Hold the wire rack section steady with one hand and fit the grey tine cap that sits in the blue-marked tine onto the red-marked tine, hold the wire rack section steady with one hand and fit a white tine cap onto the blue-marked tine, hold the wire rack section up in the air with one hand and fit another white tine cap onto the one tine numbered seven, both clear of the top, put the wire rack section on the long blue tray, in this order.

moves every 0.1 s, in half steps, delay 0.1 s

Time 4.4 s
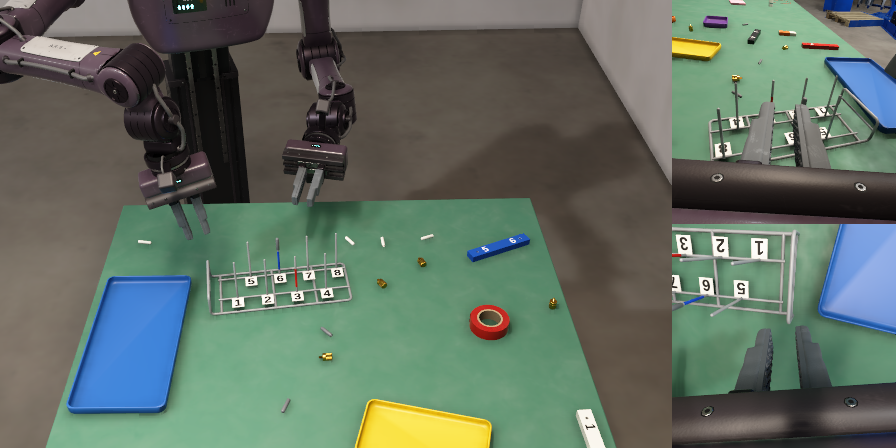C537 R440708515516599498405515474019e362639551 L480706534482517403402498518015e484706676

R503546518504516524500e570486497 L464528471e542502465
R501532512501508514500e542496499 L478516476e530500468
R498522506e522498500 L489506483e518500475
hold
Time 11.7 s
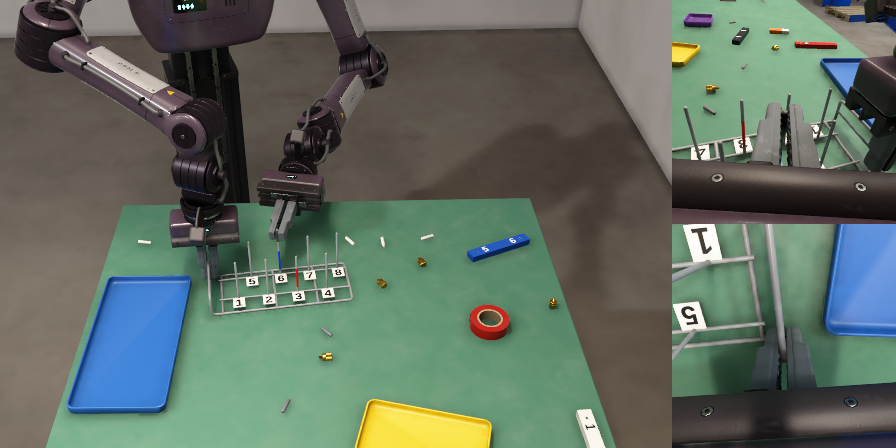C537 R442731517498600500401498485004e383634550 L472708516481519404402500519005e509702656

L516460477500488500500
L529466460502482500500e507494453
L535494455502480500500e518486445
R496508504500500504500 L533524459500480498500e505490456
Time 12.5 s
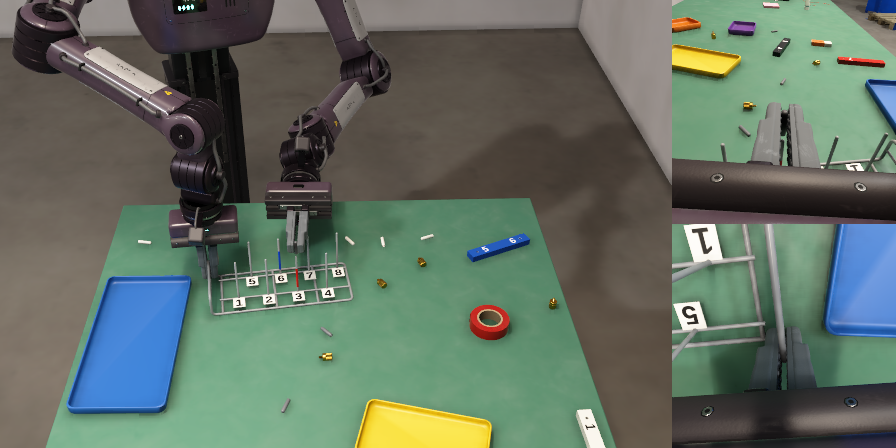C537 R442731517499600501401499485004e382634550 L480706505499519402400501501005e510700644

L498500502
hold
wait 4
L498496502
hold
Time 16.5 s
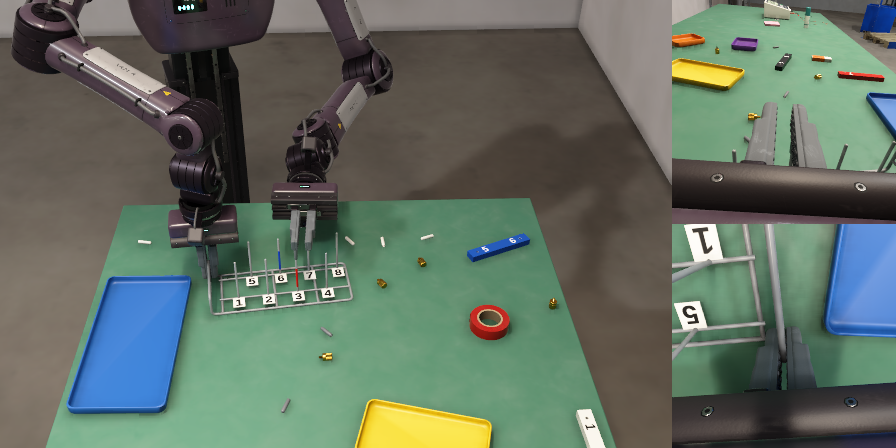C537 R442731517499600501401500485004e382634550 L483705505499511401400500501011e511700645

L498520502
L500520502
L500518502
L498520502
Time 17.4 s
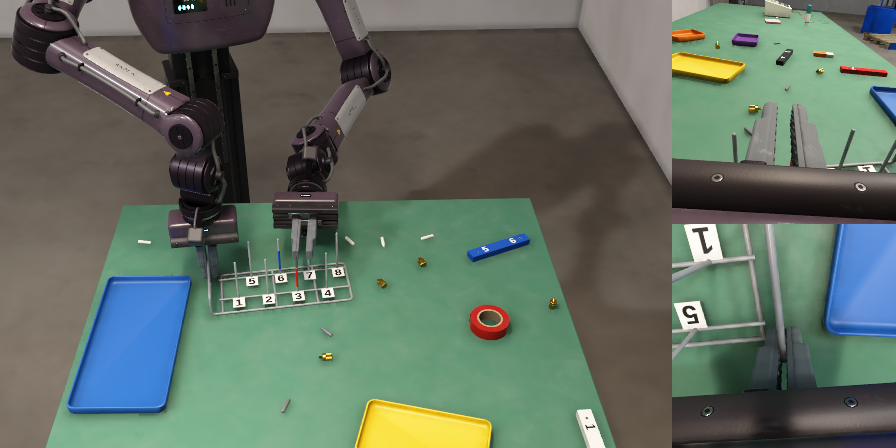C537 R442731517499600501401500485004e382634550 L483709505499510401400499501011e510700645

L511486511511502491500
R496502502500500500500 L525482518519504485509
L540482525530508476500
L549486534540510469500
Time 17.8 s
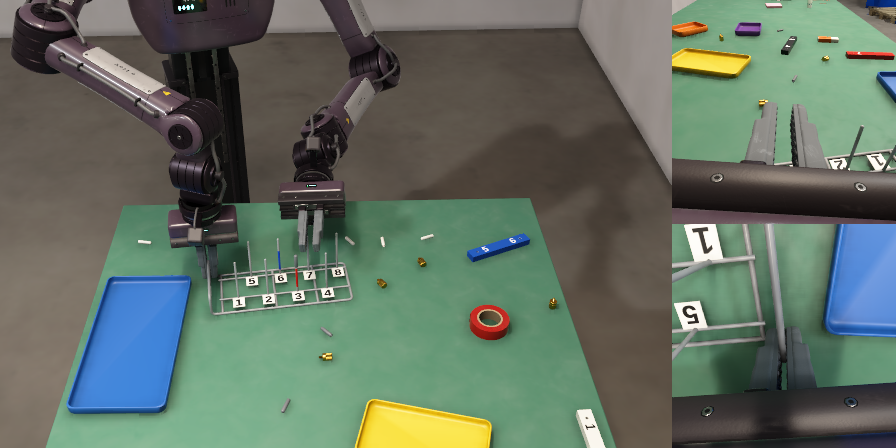C537 R442731517499600501401500485004e382634550 L487707507498522402400508504011e515698647

L557492542546514467500
L561498544549518464500
L564500545549520464500e558440466
L564504547548522468500e559424452
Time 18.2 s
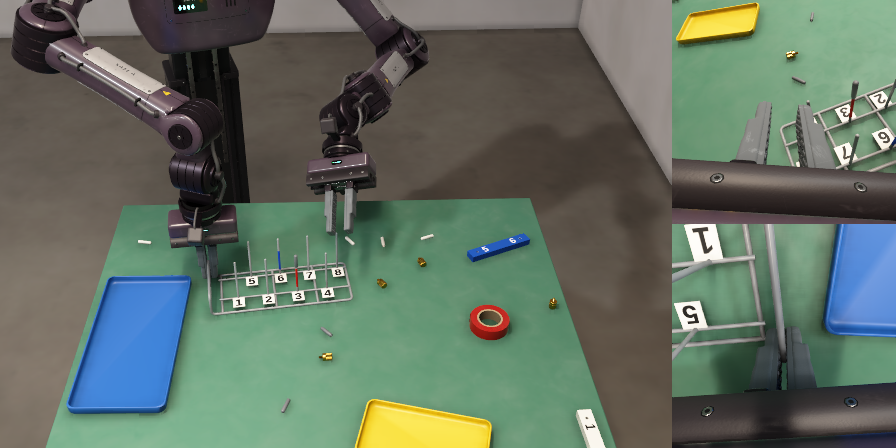C537 R442731517500600501401500485004e381634549 L499706516497554416407530522020e529689647

L568508549550526470500e542430443
L566512551552530472500e523440434
L562514552552532476500e521430434
L560516554553534480500e523416438
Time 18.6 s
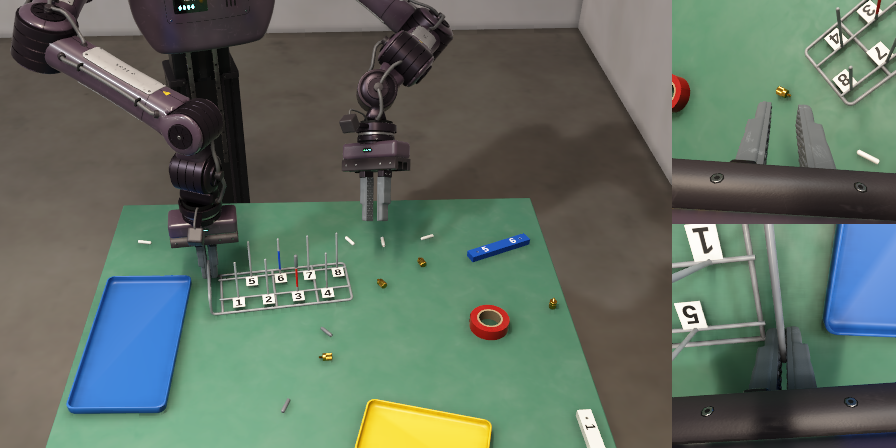C537 R442731517499600501401500485004e381634549 L514708527498581441423536552020e539674637

L556516550549532484500e522410446
L549516544543530489500e519402454
L547516543539528491500e513396457
L549524542539528491500e498406452
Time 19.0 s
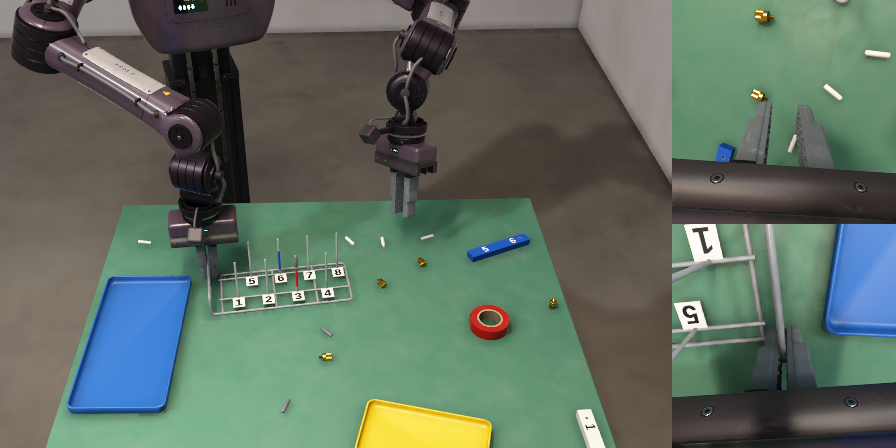C537 R442731517499600501401500485004e381634549 L526712537498596472442521579020e545655627

L549532540538528493500e484428449
L538532531530522496500e477460454
L524530522520514497500e477484462
L509526513510508497500e484494477
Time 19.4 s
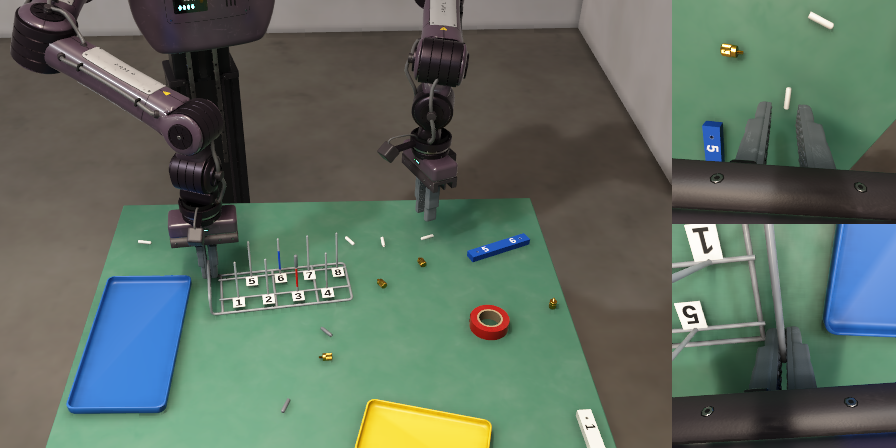C537 R442731517499600501401500485004e381634549 L536719544499600497458502591020e544639619

L502518506e491498487
hold
L496500502500500500500
hold
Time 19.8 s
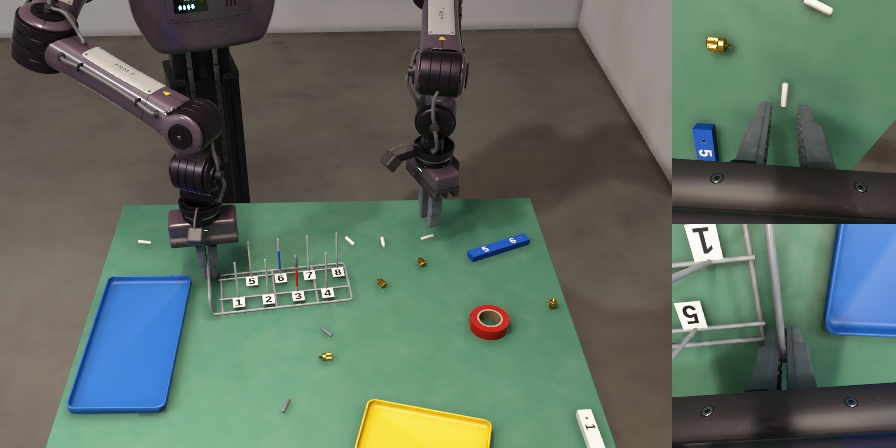C537 R442731517499600501401500485004e381634549 L537723545500600500461500592020e542638617

hold
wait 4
L494508500
L490518499500498500500e489504485
L492528499e489502487
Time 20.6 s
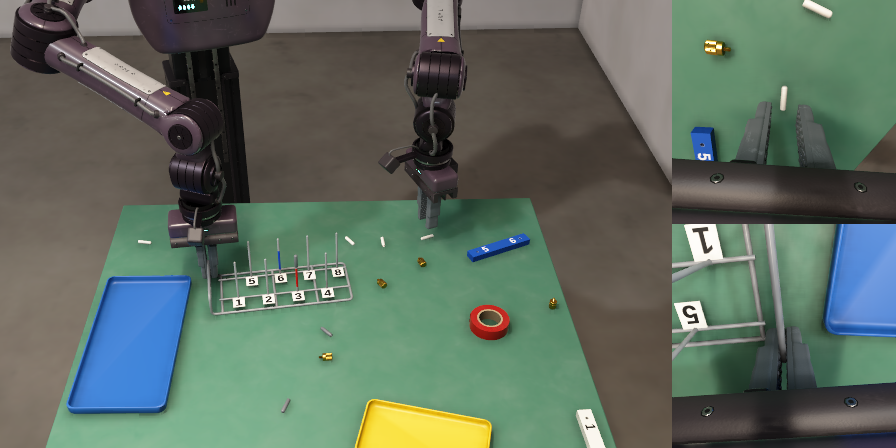C537 R442731517499600501401500485004e381634549 L537724545500600500461500592020e542639617

L494532498e489500485
L496528500e489500485
L498520500e489500489
L498514502e491500489
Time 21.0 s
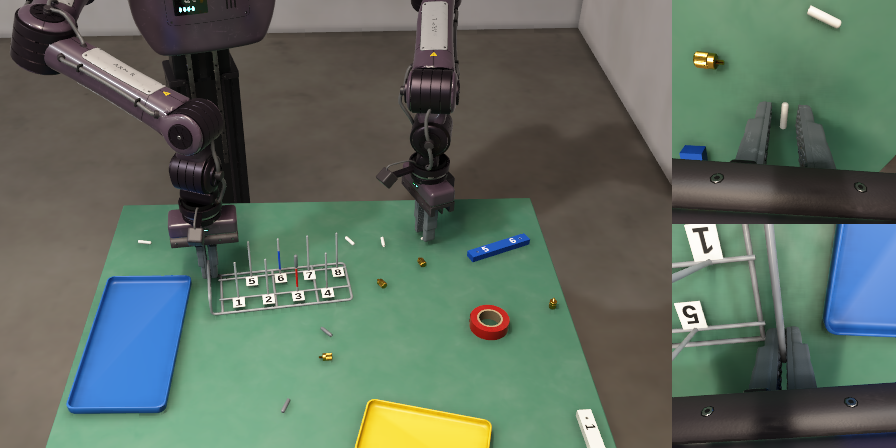C537 R442731517499600501401500485004e381634549 L536731544500600500460500592020e541639615

L496508502e491496491
L498502502
L498500502
hold
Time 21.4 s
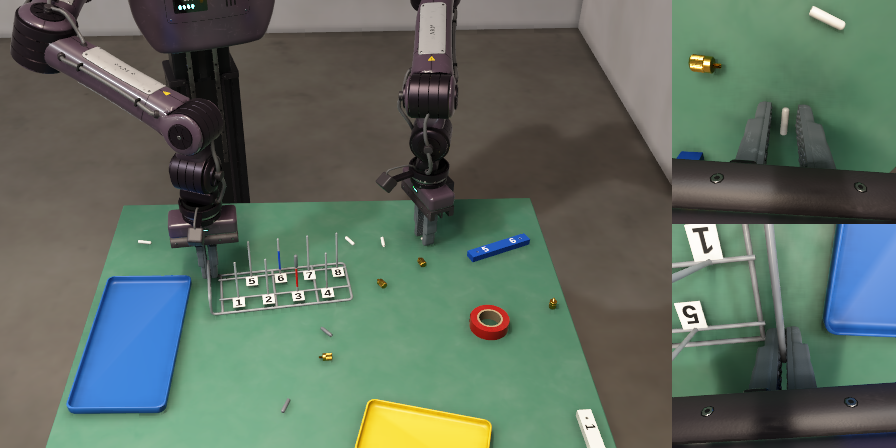C537 R442731517500600501401500485004e381634549 L536733544500600500460500592020e540638614

L498498502500500500480
hold
hold
hold
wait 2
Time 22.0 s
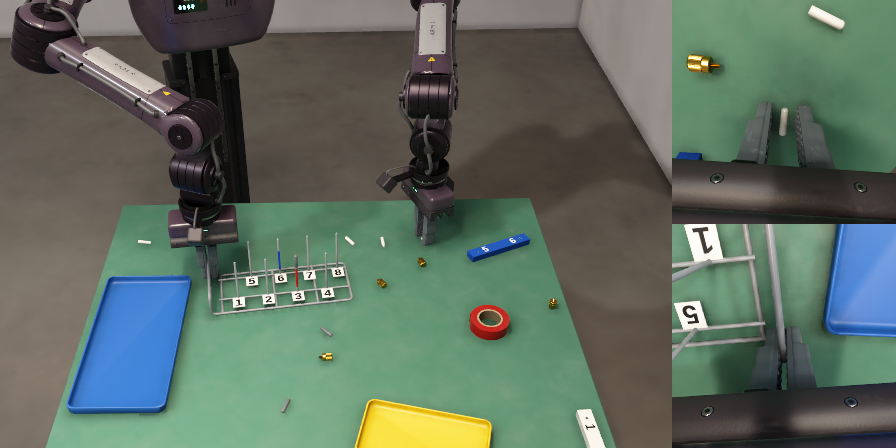C537 R442731517499600501401500485004e381634549 L536733544500600500460500592012e540638614

hold
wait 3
L498490502
L494480500498498500500
L484468495490496505500e511480509
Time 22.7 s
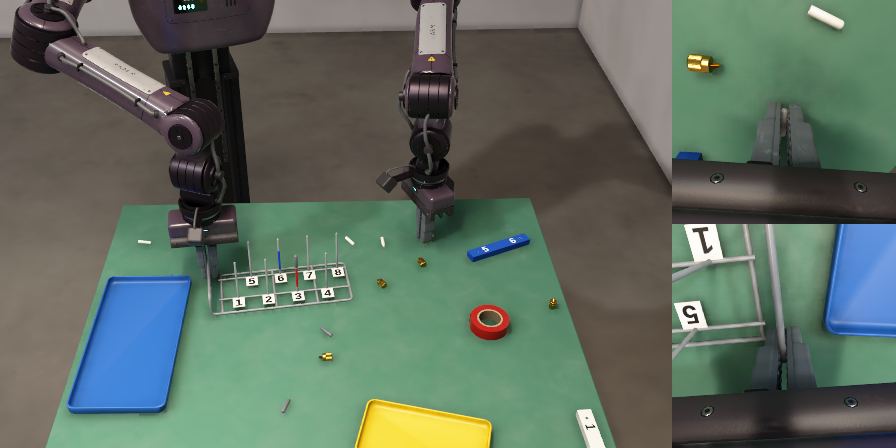C537 R442731517499600501401500485004e381634549 L536732544500600500460500592005e540638614

L467458488483492511500e520480525
L448450480473488520500e529490542
L430446471464482527500
L415446464456480535500
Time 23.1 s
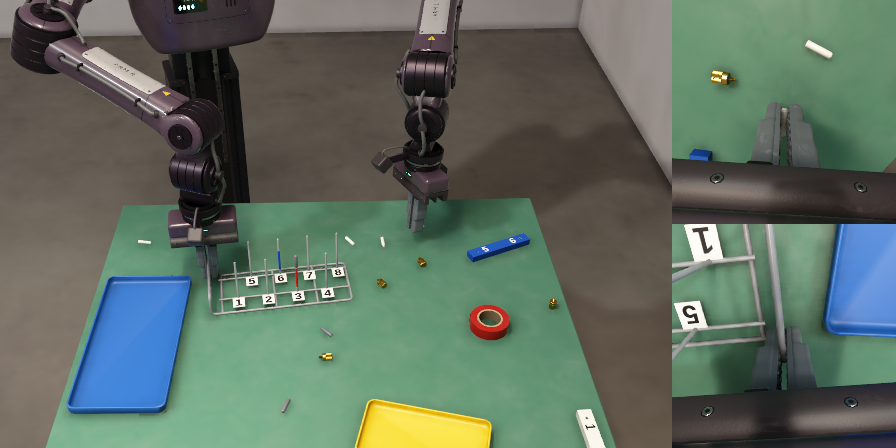C537 R442731517500600501401500485004e381634549 L529724541492599487454508589005e545634621

L407448461451478542500
L403452459449478544500
L403454459451478546500
L403458459452482550500
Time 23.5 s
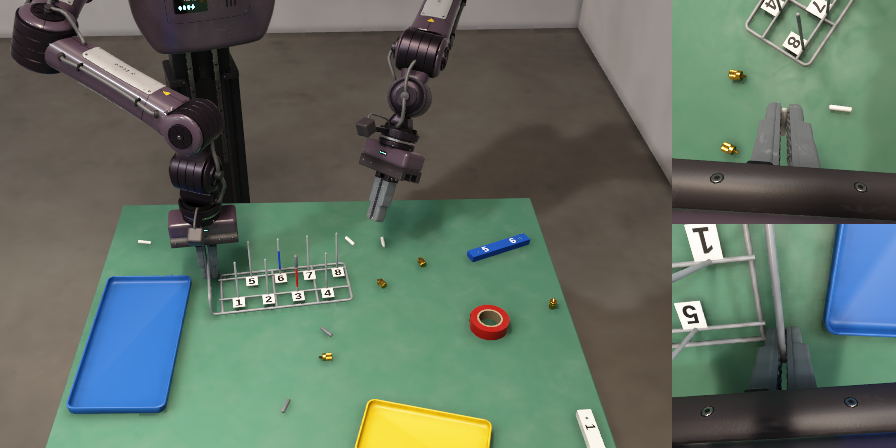C537 R442731517500600501401500485004e381634549 L510713533470583452436520574005e552639637

L403462461452484552500
L403468463454486554500
L407474467456488553500
L416484470458492549500
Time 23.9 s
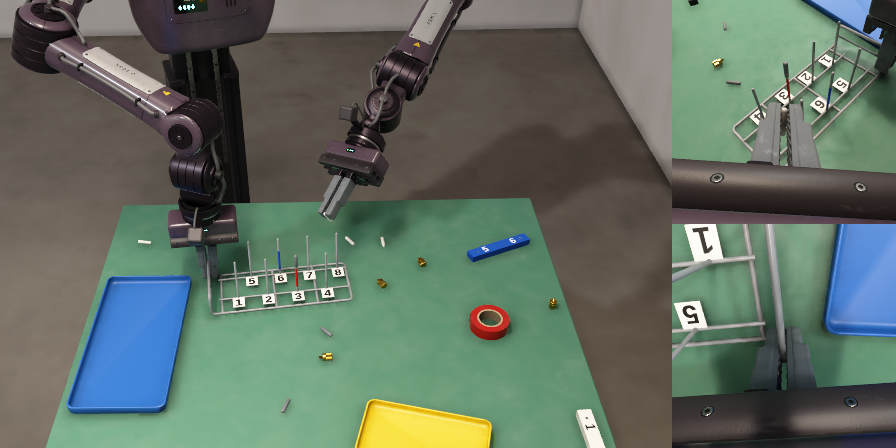C537 R442731517500600501401500485004e381634549 L489704524453546424420515559005e552650643

L428494475463494543500
L445506484472496534500
L461516491482496523500
L478518496489498511500
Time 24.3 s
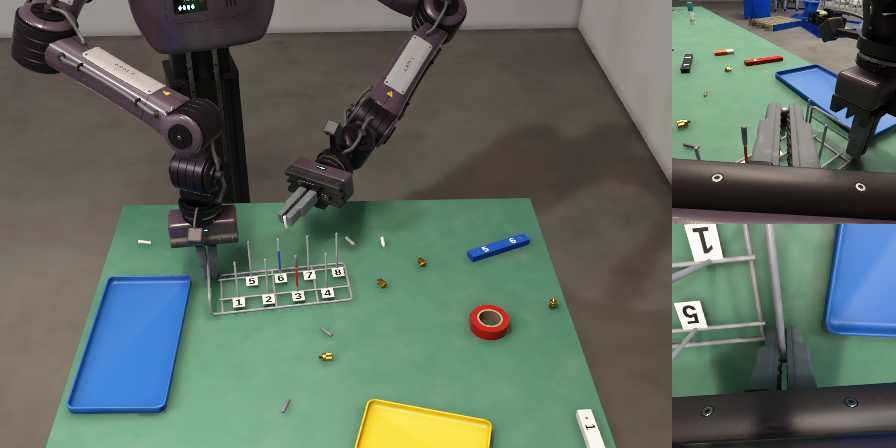C537 R442731517500600501401500485004e381634549 L474702518448508415415502552005e545666638

L490514499496500504500
hold
L498502502
hold
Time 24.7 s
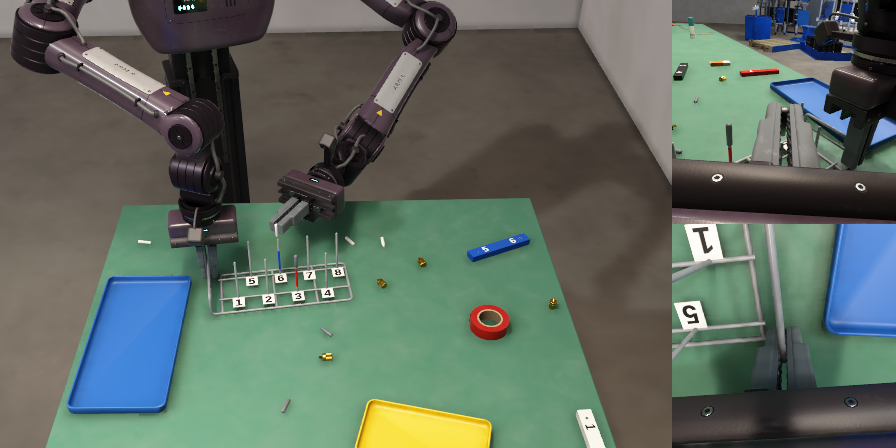C537 R442731517500600501401500485004e381634549 L471705518448501414414499552005e541671637

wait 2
L498502502
L498506502500498498500
L496508502
L496510500
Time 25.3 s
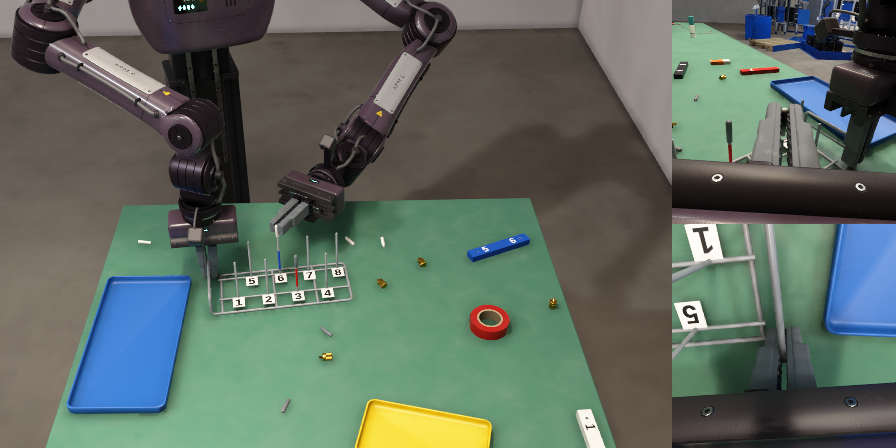C537 R442731517500600501401500485004e381634549 L471706518449501414414500551005e541671637

L498512500
L500512502
L500516502
L500520502502500498500
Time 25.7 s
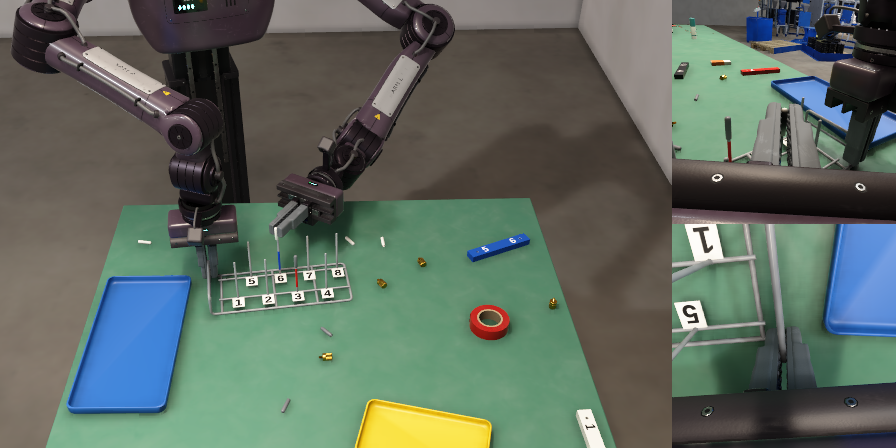C537 R442731517500600501401500485004e381634549 L471707518449500414414500551005e540672636

hold
hold
hold
L500516502
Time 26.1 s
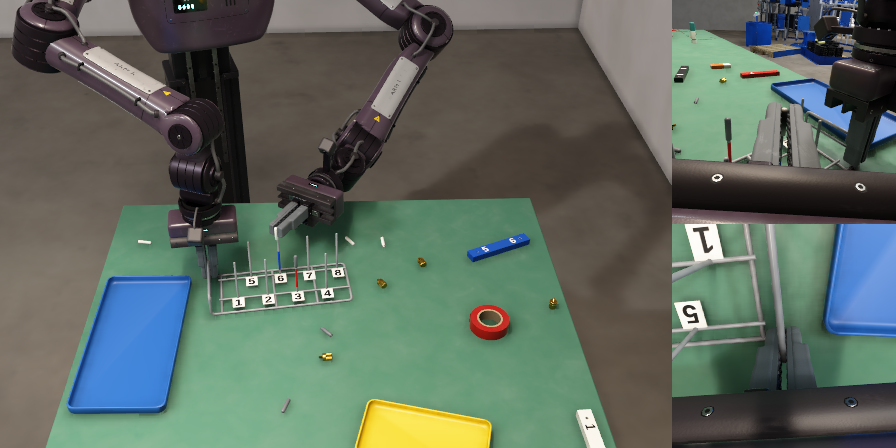C537 R442731517500600501401500485004e382634550 L471707518449498414414501551005e540673636

L500510502
L500502502
L500496502
L500490504
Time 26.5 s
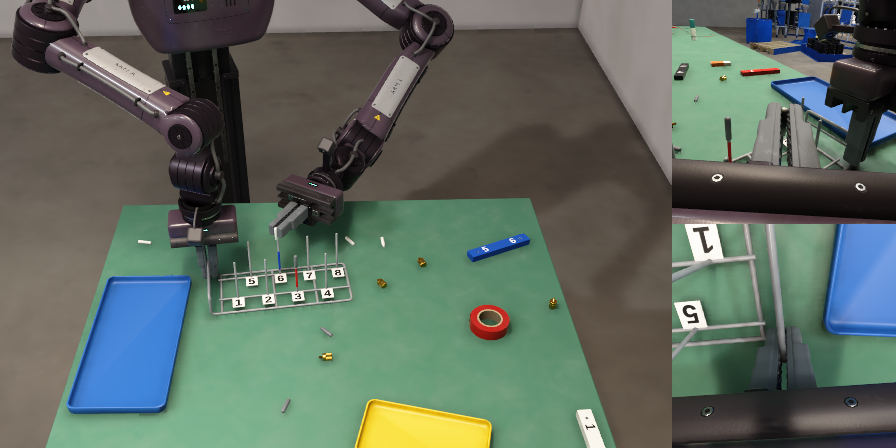C537 R442731517500600501401500485004e381634549 L471707517449500414414501551005e540672636

L498486502
hold
L498496502
hold
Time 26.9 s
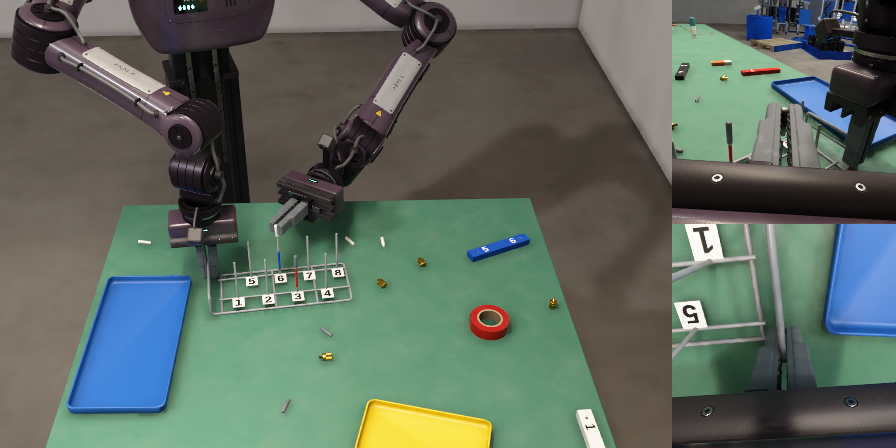C537 R442731517500600501401500485004e381634549 L471705518449501414414501551005e541671637

hold
L496500500
L496504498500502500500
L498508500
L498510500
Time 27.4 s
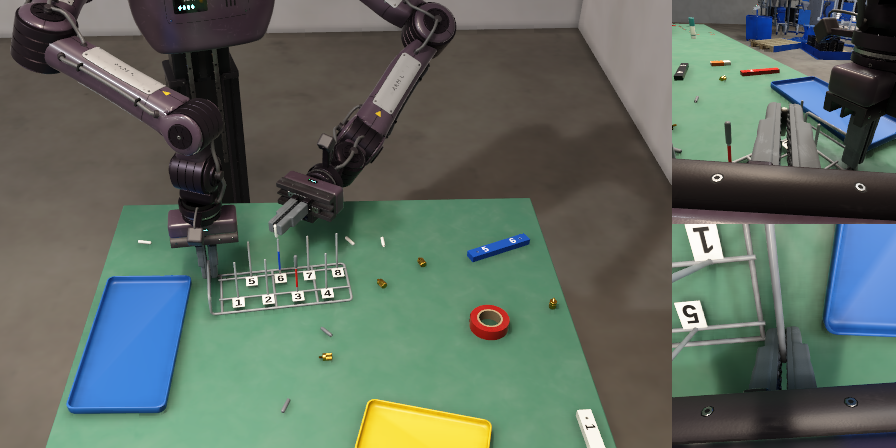C537 R442731517500600501401500485004e381634549 L471706518448501414414500552005e541672636

L498510502
L498512502
L498514502502500500500
L498518502
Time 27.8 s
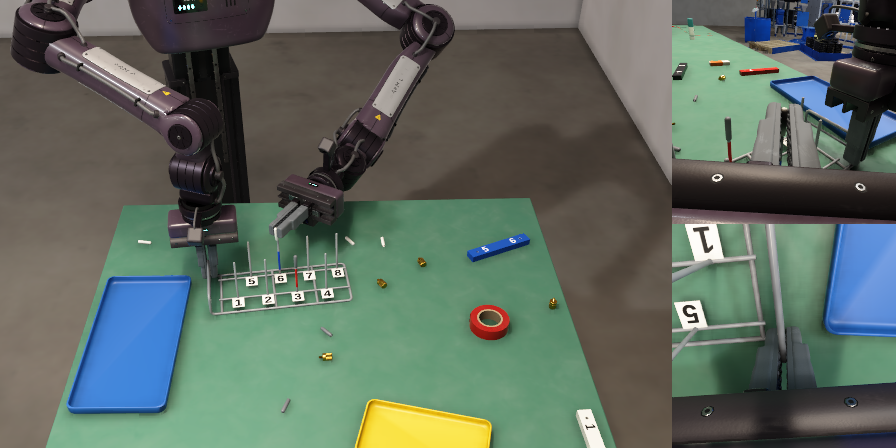C537 R441731517500600501401500485004e381634549 L471707517448500414414501552005e540673636

hold
hold
L498514502
L498508502
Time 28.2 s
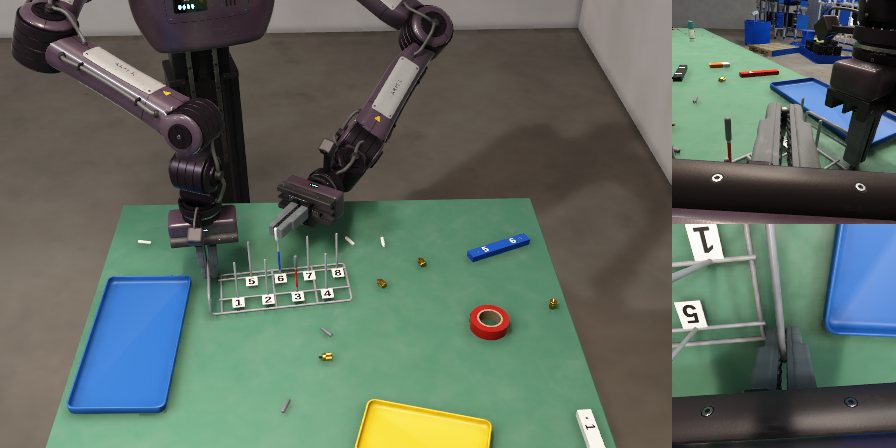C537 R441731517500600501401500485004e382634549 L471707517448499414414501552005e540673636

L498500504
L498494504
L498488504
L500486502
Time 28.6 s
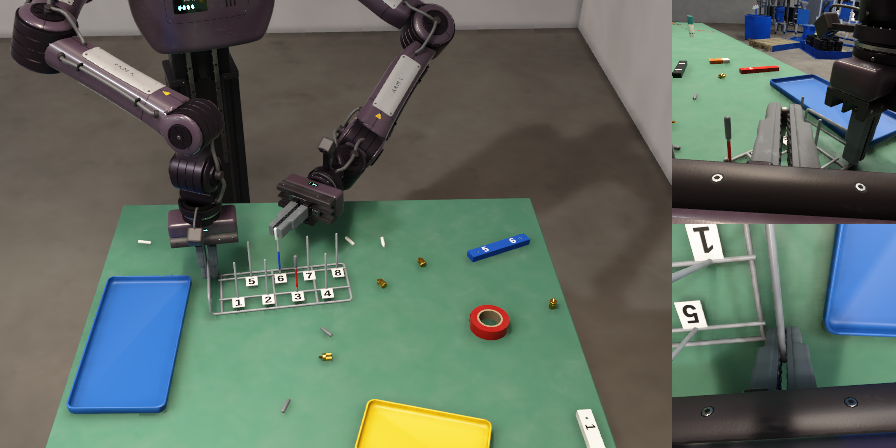C537 R441731517500600501401500485004e381634549 L471707518448501414414500552005e541672636

L500490500
hold
L498498502
hold
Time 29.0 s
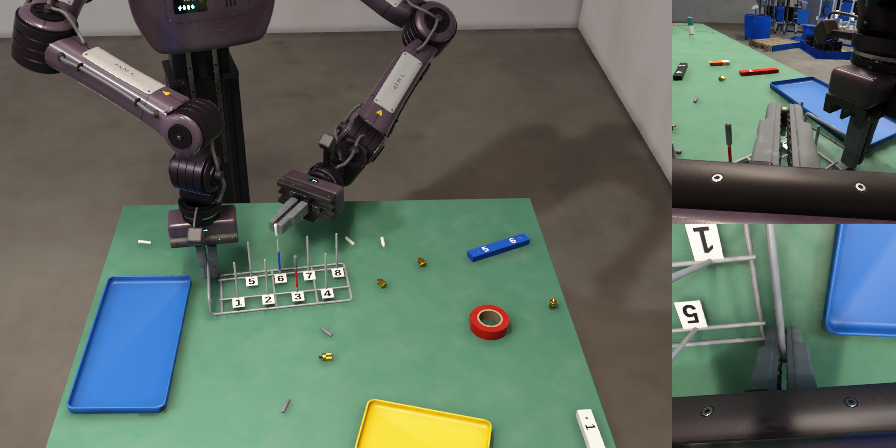C537 R441731517500600501401500485004e381634549 L471705518448501414414500552005e541671637

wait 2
L498502500
L498506502
L498508502
L498510502
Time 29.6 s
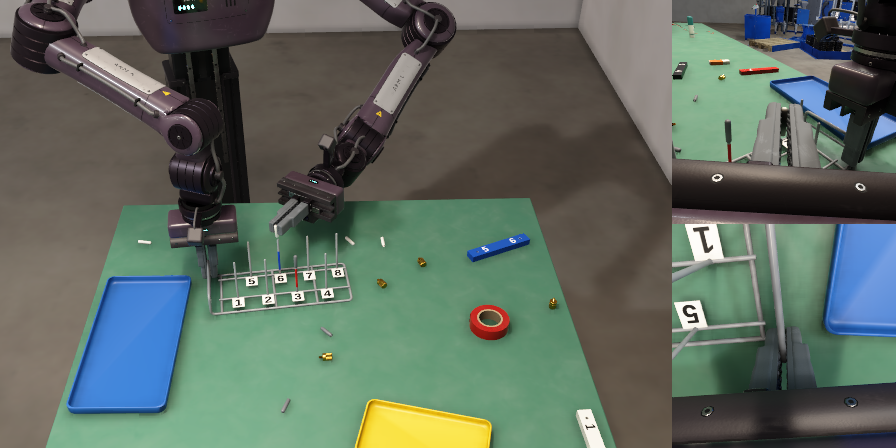C537 R441731517500600501401500485004e381634549 L471706518448501414414500552005e541672637

L498512502
L498512502
L498510502
L498510502
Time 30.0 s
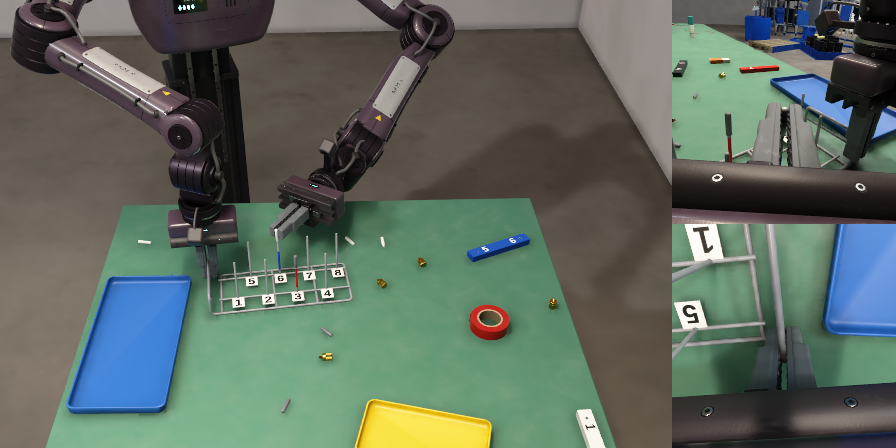C537 R441731517500600501401500485004e381634549 L471708518448500414414500552005e540673637

L498510502
hold
hold
L498510502504502500510
L498510502504502500506
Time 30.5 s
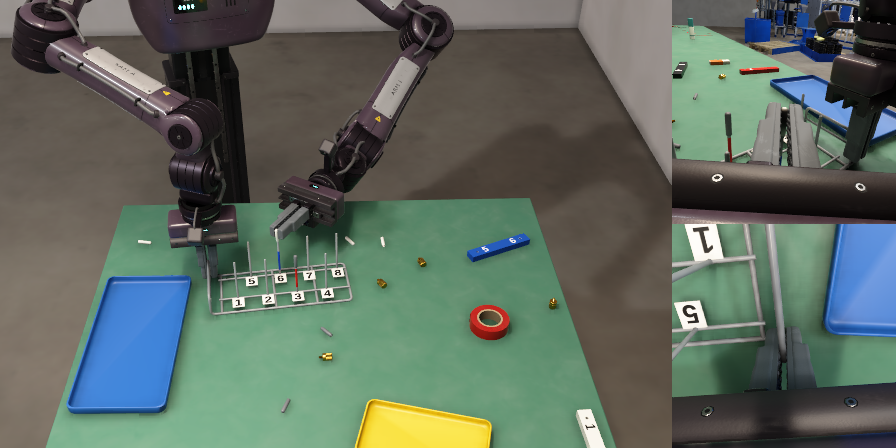C537 R441731517500600501401500485004e381634549 L471708518448500414414500552005e540673636

hold
hold
hold
hold
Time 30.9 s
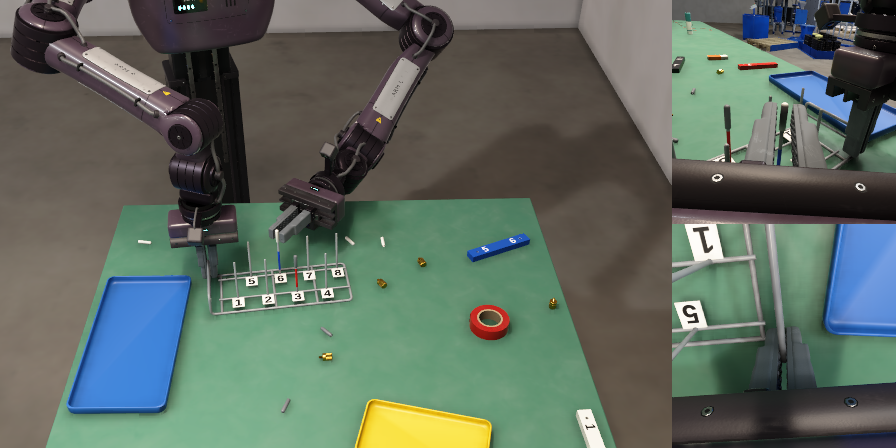C537 R441731517500600501401500485004e381634549 L471710518448501415415499552011e540673636

L498490500
L496478498504500498500
L496468496506500496500
L496464496504498496500
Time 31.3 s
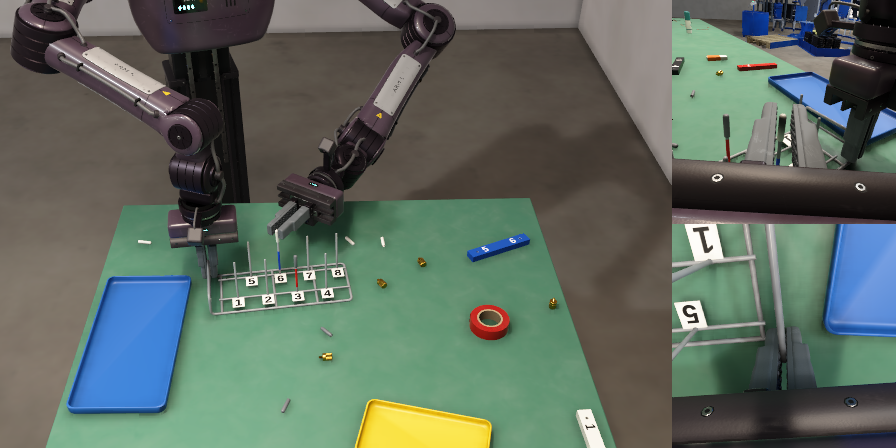C537 R441731517500600501401500485004e381634549 L470706517448503415415499552011e541672636

L494472498504498498500
L488488505506500498500
L486498507506500496500
L488504507506500496500
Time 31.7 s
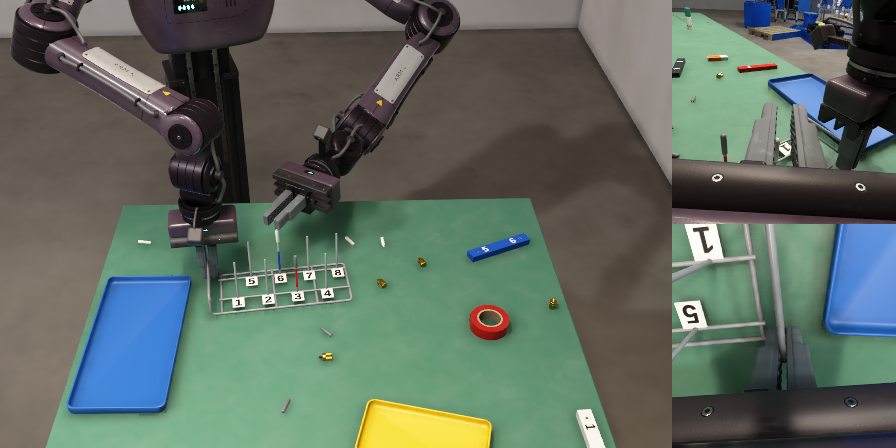C537 R441731517500600501401500485004e381634549 L469702517448508415415500552011e543669636

L492504505
L496508502
L498514502
L498518502
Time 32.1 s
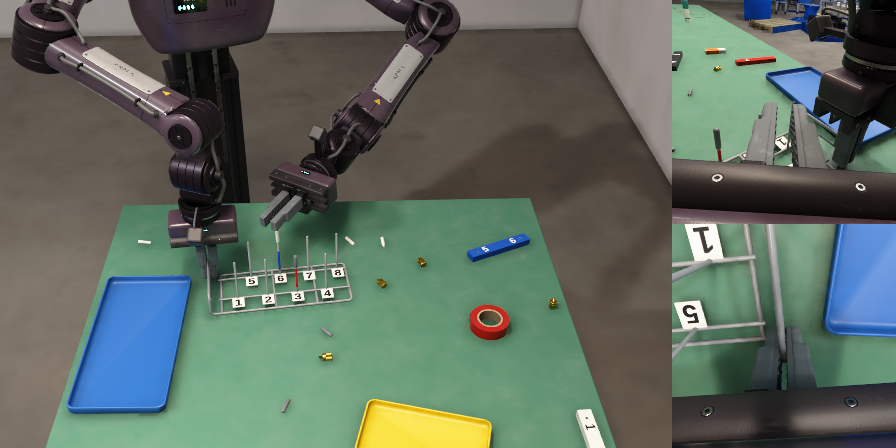C537 R441731517500600501401500485004e381634549 L468704518448510415414500552011e543668636

L498520502
L498524502
L498528502
L498522502
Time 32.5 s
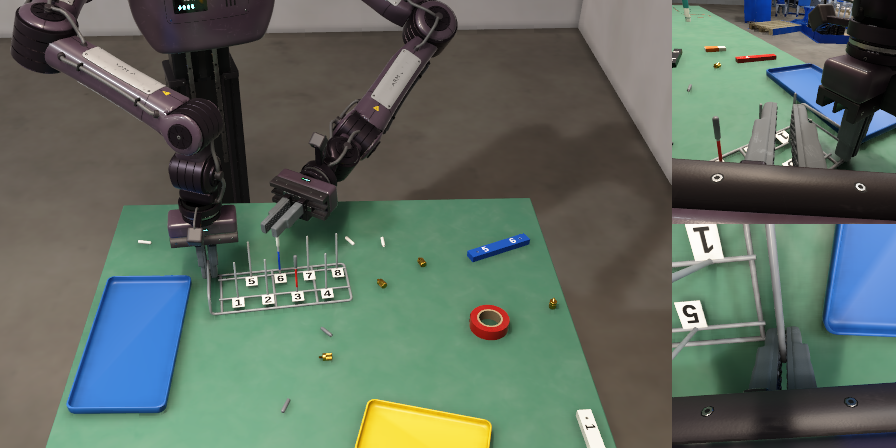C537 R441731517500600501401500485004e381634549 L468707518448509415414500552011e542670636

L498522502
hold
hold
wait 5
L498504502506500500500
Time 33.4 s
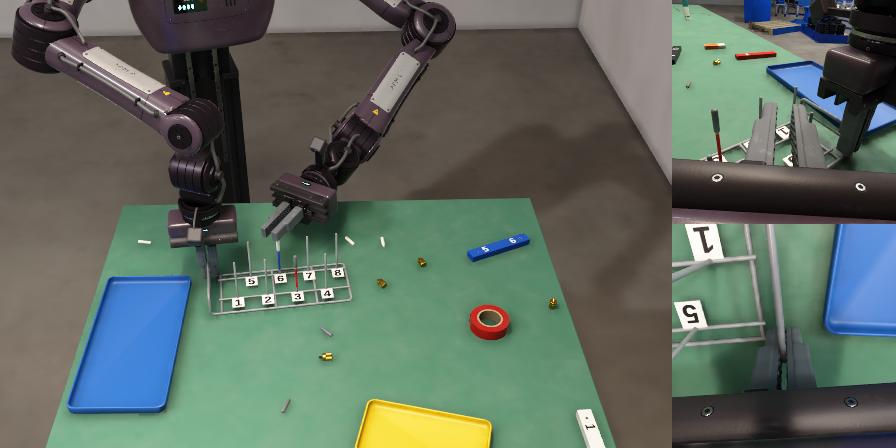C537 R441731517500600501401500485004e381634549 L468709518448509415414500552011e541671636

L500500504508500499500
L507496508514500501500
L515494511524496502509
L525498516538492503500
